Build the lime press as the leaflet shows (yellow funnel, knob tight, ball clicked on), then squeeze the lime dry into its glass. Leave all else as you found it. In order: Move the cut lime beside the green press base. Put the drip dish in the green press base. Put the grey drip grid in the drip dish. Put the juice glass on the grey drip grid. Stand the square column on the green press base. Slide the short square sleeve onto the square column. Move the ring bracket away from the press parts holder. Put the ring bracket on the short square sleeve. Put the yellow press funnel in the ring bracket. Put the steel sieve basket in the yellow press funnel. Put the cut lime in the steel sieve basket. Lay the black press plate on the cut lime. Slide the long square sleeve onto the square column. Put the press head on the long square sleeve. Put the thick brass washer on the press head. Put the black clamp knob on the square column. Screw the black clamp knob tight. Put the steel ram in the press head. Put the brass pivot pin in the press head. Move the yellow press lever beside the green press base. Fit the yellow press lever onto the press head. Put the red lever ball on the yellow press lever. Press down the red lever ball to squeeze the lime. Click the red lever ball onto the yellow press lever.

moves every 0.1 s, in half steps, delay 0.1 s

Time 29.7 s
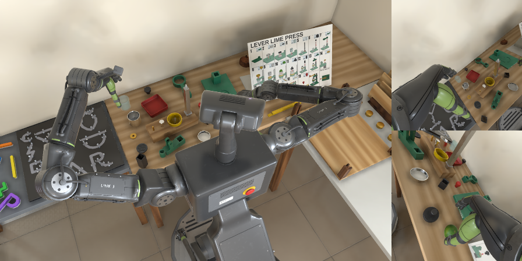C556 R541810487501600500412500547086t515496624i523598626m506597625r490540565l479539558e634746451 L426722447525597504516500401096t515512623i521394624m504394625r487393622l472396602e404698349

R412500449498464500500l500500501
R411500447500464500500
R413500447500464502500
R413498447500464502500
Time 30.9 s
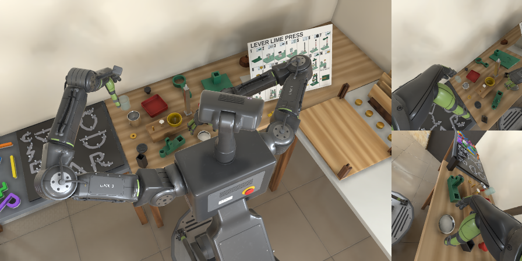C556 R500810463500600500400500491086t515496624i523598626m506597625r490541566l478539560e594738485 L425723447526597504516500401096t515512623i521394624m504394625r487393622l472396602e404698349

hold
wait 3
R504498499
L502498500
R504498499
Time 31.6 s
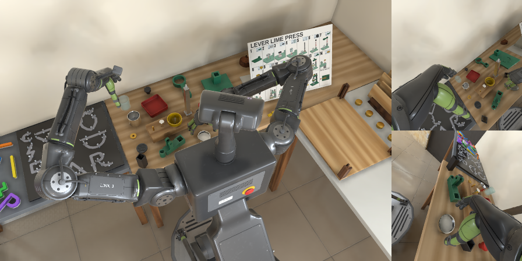C556 R501810463500600500400500491086t515496624i523598626m506597625r490541566l478539560e595738485 L425723447526597504516500401096t515512623i521394624m504394625r487393622l472396602e404698349

hold
hold
R502512500498500500500t500506500i500496500m500495500
R504524499
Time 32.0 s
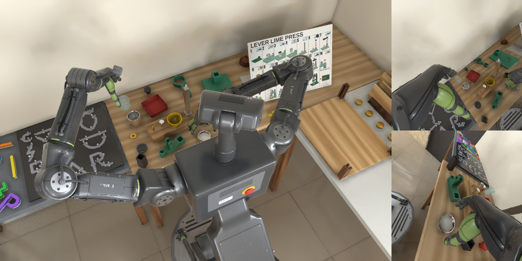C556 R501811463500600500400500491086t515496624i523598626m506597625r490541566l478539560e595738485 L425723448526597504516500401096t515512623i521394624m504394625r487393622l472396602e404698349

R504530499t500505500m500495500
R504528499t500505500i500497500m500495500
R504526499t500505500i500497500m500495500
R501524498t500505500i500497500m500495500
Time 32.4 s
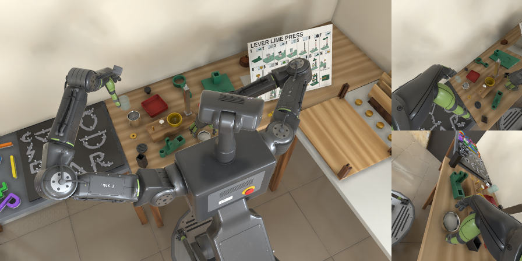C556 R502817463500600499400500491073t515504624i523592626m506590625r490541566l478539560e595742485 L425723448526597504516500401096t515512623i521394624m504394625r487393622l472396602e404698349

R500518498t500505500i501497500m500495500
R500512500t500505500i501497500m500495500
Rt500504500i500496500m500495500
Rt500504500i500496500m500495500
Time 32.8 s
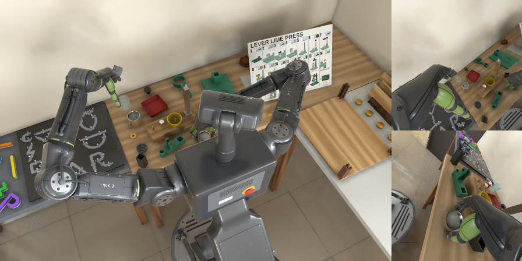C556 R501821463500600499400500491062t515510624i524589626m506584625r490541566l478539560e594745486 L425723448526597504516500401096t515512623i521394624m504394625r487393622l472396602e404698349

Rt500504500i500496500m500495500
Rt500504500i500496500m500495500
Rt500499500i500496500m500500499
Ri500496500
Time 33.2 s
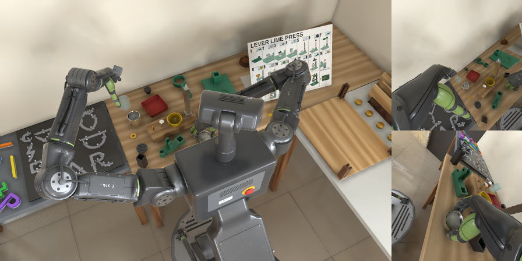C556 R501821463500600499400500491055t515512624i524584626m506580626r490541566l478539560e594746486 L425723448526597504516500401096t515512623i521394624m504394625r487393622l472396602e404698349

Ri500495500
Ri500495500
Ri500495500m500500501
Rt500507499i500498499m500498500
R502494500t501519498i499493499m500493499r500500498l501501498
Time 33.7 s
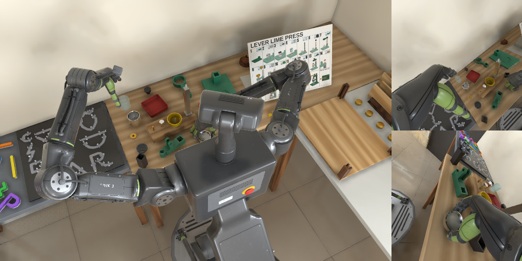C556 R501821463500600499400500491055t515510624i524578626m506581625r490541566l478539560e594746486 L425723448526597504516500401096t515512623i521394624m504394625r487393622l472396602e404698349

R502472500t502529495i499488498m500488497r500500497
R503448503t502529495i498485498m500487497l501501497
R513442528500508500500t502529494i498483497m500485496r500500497e522456487
R525450554500516498500r500500497l501500498
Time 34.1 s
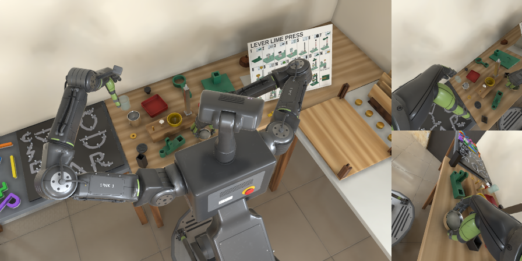C556 R502816463500600499400500491051t515514624i524579625m506580625r490541563l479539557e595742485 L425723448526597504516500401096t515512623i521394624m504394625r487393622l472396602e404698349

R534468576500520500500i498483497l500500498
R537486588500522500500m500486497r500500497l500500498
R538494592500524500500
R538498592500526500500r500501497l500501498
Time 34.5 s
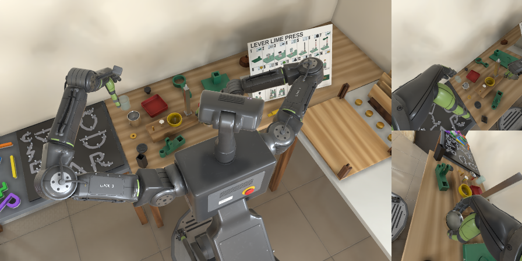C556 R508808479500600499400500505050t515513624i524578625m506579625r490541560l479540555e605737480 L425723448526597504516500401096t515512623i521394624m504394625r487393622l472396602e404698349

R538498592500526500500
R540498591500524500500e518500488
R540498591502524500500t503530493r500501498l500501498e512496491
R538498592502524500500
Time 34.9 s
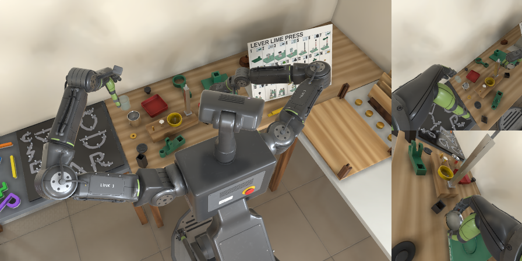C556 R516809499500600499403500524050t515513624i524578625m506579625r490541558l478541553e610738476 L425723448526597504516500401096t515512623i521394624m504394625r487393622l472396602e404698349

R535500586502524500500
R532504575502522500500
R522516548502514500500
R509524520
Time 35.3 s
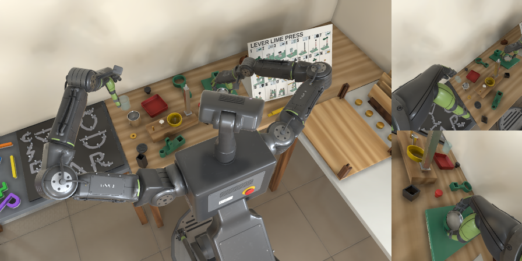C556 R524809519500600500409500541050t515514624i524578625m506579625r490542556l478541551e611739476 L425722448526597504516500401096t515512623i521394624m504394625r487393622l472396602e404698349

R503516503
hold
R500498498
hold
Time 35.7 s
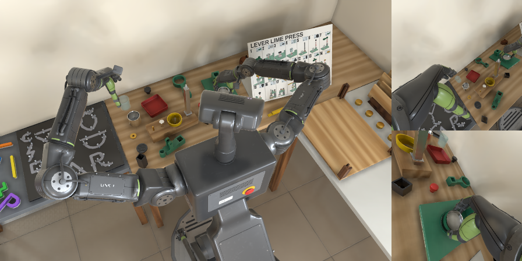C556 R525813522500600500410500543050t515514624i524578625m506579625r490542556l478541551e610740477 L425723448526597504516500401096t515512623i521394624m504394625r487393622l472396602e404698349

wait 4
R499496496
hold
hold
hold
R500508500
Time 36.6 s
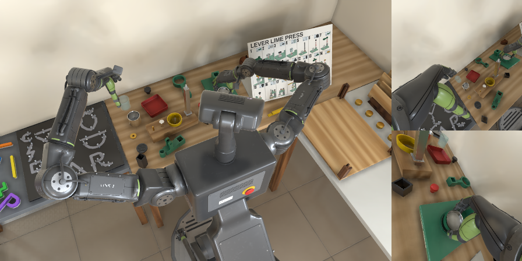C556 R525813521500600500410500543050t515514624i524578625m506579625r490542556l478541551e610740477 L425723448526597504516500401096t515512623i521394624m504394625r487393622l472396602e404698349

R501516498
R501516498
R500510498
R500504498
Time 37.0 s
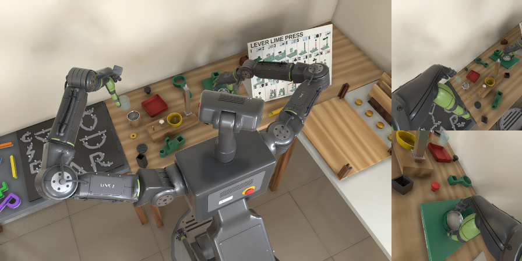C556 R525816521500600500410500543050t515514624i524578625m506579625r490542556l478541551e610741477 L425723448526597504516500401096t515512623i521394624m504394625r487393622l472396602e404698349

hold
hold
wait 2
Rt502515498i499492499m500493498
Rt500499500i500499500m500499500
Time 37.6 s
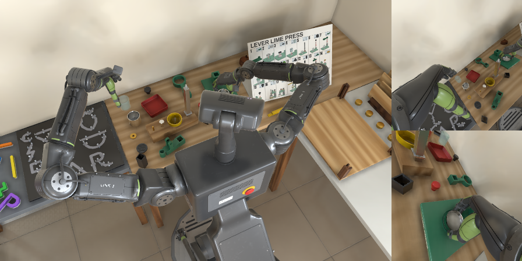C556 R525817521500600500410500543050t515514624i524578625m506579625r490542556l478541551e610742477 L425723448526597504516500401096t515512623i521394624m504394625r487393622l472396602e404698349

Rt500498500i500502500m500502500
R500496498t500497500i500504500m500504500
Rt500491500i500511500m500511500r500499502l500499501
R500492498t500488500i500513500m500515500r500497503l501497503
R501472498t500492500i500508500m500508500r500499506l501498505
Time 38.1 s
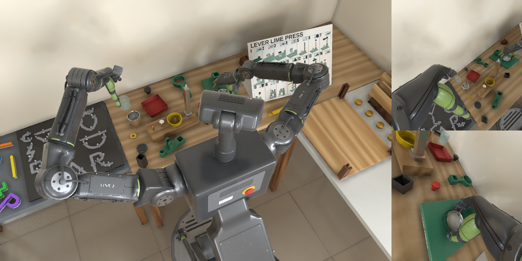C556 R525816521500600500410500543060t515509624i524584626m506584625r490542557l478541551e610742477 L425723448526597504516500401096t515512623i521394624m504394625r487393622l472396602e404698349

R502450500t500497500e505480495
R502448500t500501500r500499503
R500458498r500500502l500500502
R500476498498500500500r500500502
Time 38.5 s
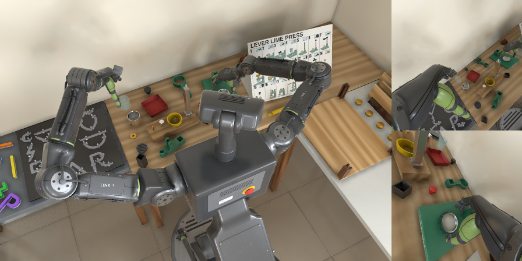C556 R525808521500600500410500543076t515501624i524592626m506592625r490540562l479539556e611738476 L425722448526597504516500401096t515512623i521394624m504394625r487393622l472396602e404698349

Rr500501503l500500502
Rr500500502
Rr500500502l501500502
Ri499500500
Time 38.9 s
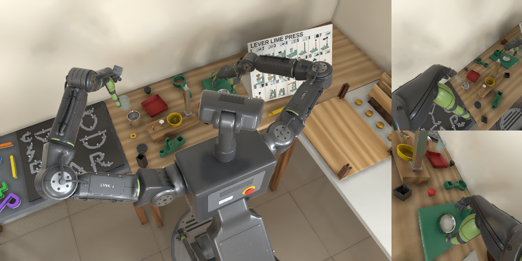C556 R525806521500600499410500543076t515501624i524592626m506592625r490540566l478539559e611738476 L425723448526597504516500401096t515512623i521394624m504394625r487393622l472396602e404698349

Rt500499500i498502500m500494499
Rt500495500i496507500m499474491
Rt501490499i494511499m499460474
Rt500488499i493511498m500461460
Rt500491499m501477461
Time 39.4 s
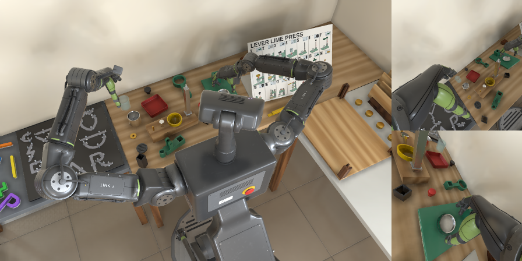C556 R525806521500600499410500543071t515497624i520599625m505566615r490540566l479539559e611738476 L425723448526597504516500401096t515512623i521394624m504394625r487393622l472396602e404698349

Rm501492476
Rm501498490
Rm500500496
R498496492t500505502i500494502
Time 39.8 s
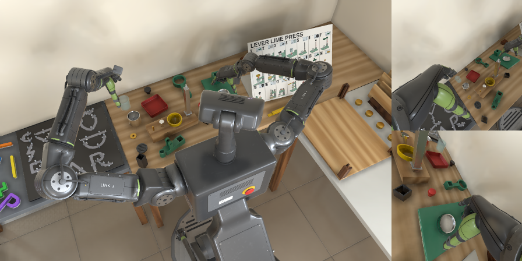C556 R525806521500600499410500543072t515488623i515606624m506544576r490540566l479539559e611738476 L425723448526597504516500401096t515512623i521394624m504394625r487393622l472396602e404698349

R492484467t501515501i500488502m500500499
R483472438t501515501i500486502
R476462417t500511500i500488496
R474460408i500490491
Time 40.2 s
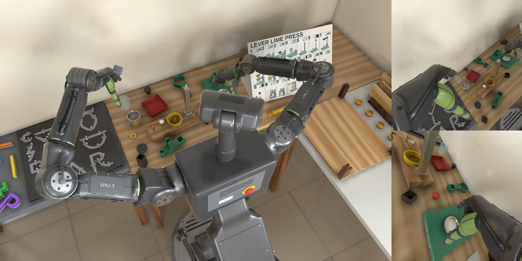C556 R523803514500600499410500543055t515499626i515594626m506544574r490540566l479539559e613737474 L425723448526597504516500401096t515512623i521394624m504394625r487393622l472396602e404698349

R467460403t500501497i500495492e499478496
R459464405t500503494i500497493e483474508
R448472410t500504493e466472520
R441478415t500504493
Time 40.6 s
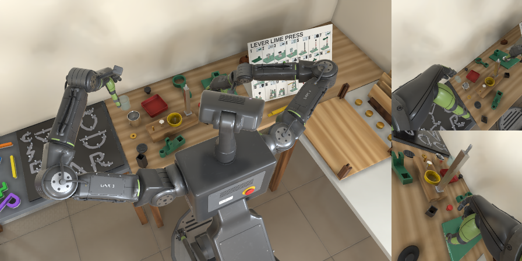C556 R516794494500600500410500543044t516505623i515584617m506544574r490540566l479539559e613732474 L425722448526597504516500401096t515512623i521394624m504394625r487393622l472396602e404698349

R432484420t500503496i500499500
R425486425500498500500t500506500i500494499m500500499r500500499l500500499
R421494428t500501497i499500500m500499500r499500500l500500501e394472539
R418498431i500502500m500500501r499500500l500500501e380474532
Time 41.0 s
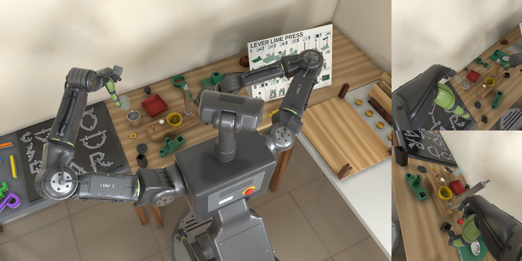C556 R501791476500600500410500543037t516510616i515582615m506544574r490540566l479539559e597726482 L425723448526597504516500401096t515512623i521394624m504394625r487393622l472396602e404698349

R414498434m500500501r500500501e376480525
R415498436e376486515
R415500436e376490505
R415502438r500500499l500500499e378498496
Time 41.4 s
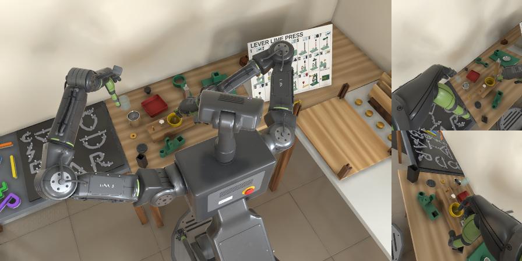C556 R482790462501600500409501543038t516511614i515583615m506543575r490540567l479539560e570721487 L425723448526597504516500401096t515512623i521394624m504394625r487393622l472396602e404698349

R413508445e382504487
R411520453e389514481
R410532466e398526479
R411542478e408536477
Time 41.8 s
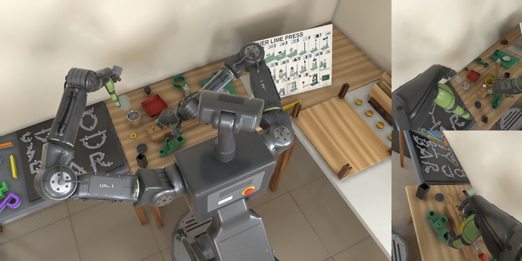C556 R462793449501600500410501543038t516510614i515583615m506543575r490540566l478539559e544722485 L425723448526597504516500401096t515512623i521394624m504394625r487393622l472396602e404698349

R416552491500498502500e423550479
R421560504e439580486
R425564514e455608490
R432564518e464618486 Le498504500
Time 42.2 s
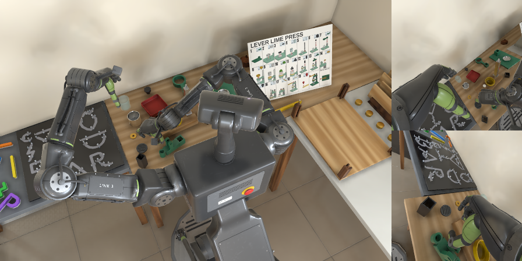C556 R443805446501600500409501542038t516510614i515583615m506543575r490540566l478539559e526734480 L425723447526597504516500401096t515512623i521394624m504394625r487393622l472396602e404698350

R452548515e478596485
R470532511e487562487
R487516507e492530492
R499504504500500500500e500514498
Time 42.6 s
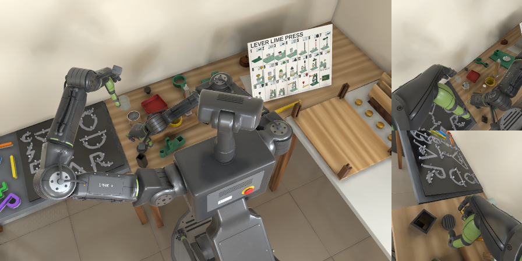C556 R431815449500600500409500542038t516510613i515583615m506543575r490540566l478539559e520754477 L425723448526597504516500401096t515512623i521394624m504394625r487393622l472396602e404698350

R502496501
hold
hold
hold
hold
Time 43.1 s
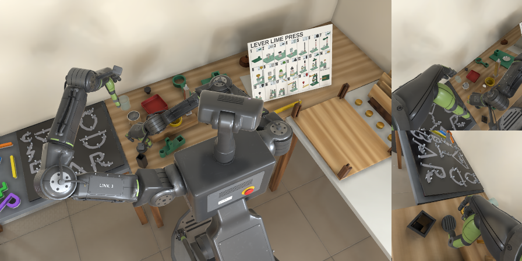C556 R430816449501600500409501542038t516510614i515583615m506543575r490540566l478539559e520755477 L425723448526597504516500401096t515512623i521394624m504394625r487393622l472396602e404698350

R504498501
hold
hold
R504498499
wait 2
R505520497e501528496
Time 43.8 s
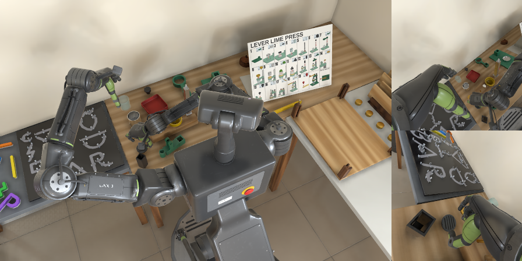C556 R430816450500600500409501542038t516510614i515583615m506543575r490540566l478539559e520755477 L425723448526597504516500401096t515512623i521394624m504394625r487393622l472396602e404698350

R507540494e504552493
R505540497e506558490
R502530500e506548490
R502516500e504530493
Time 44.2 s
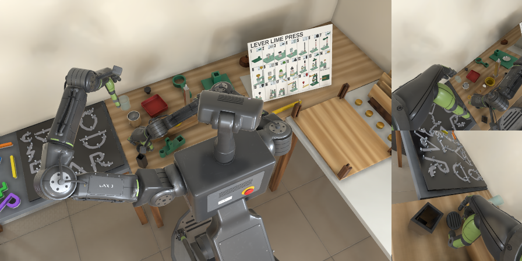C556 R431824449501600500409501541038t516510613i515583615m506543575r490540566l478539559e521764476 L425723448526597504516500401096t515512623i521394624m504394625r487393622l472396602e404698350

hold
Rt499500501
hold
R504504499t500504496i501495493
R504510499t501505494
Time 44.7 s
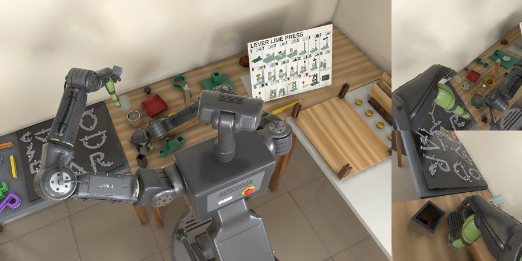C556 R431825449500600500409500542038t515510614i515583615m506543575r490540566l478539559e522768475 L425723447526597504516500401096t515512623i521394624m504394625r487393622l472396602e404698350

R504514499t501505494i501496494e503522493
R502510500t501504496i500496498
Rt501505499i500496500
Rt500501500i500499500
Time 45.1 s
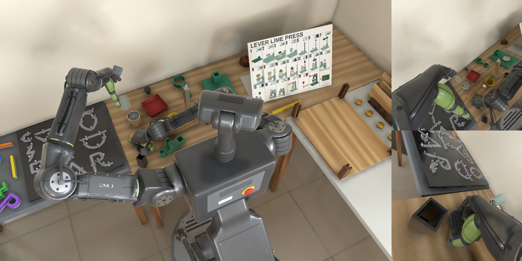C556 R431827449500600500409501542029t516516607i516577607m506543575r490540566l478539559e523771474 L425723448526597504516500401096t515512623i521394624m504394625r487393622l472396602e404698350

Rt500503500i500497500m500500498r500500499
Ri500497499m500500497r500500497l501501498
Rt500505499i500495499m500500497
Ri501495499m500500497r500500497l501500497
Rm500500497r500501497l500500498
hold
